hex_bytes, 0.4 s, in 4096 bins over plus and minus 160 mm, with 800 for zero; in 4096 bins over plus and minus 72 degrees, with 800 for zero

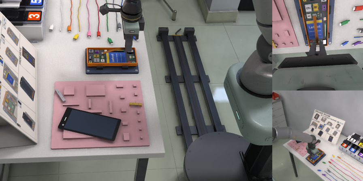R 42 851 1021, 0 100 0, -9 0 100, 11. Camera 918, 6 72 69, 100 -8 0

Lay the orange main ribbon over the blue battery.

7DD8048EC7FB80D81DE9E
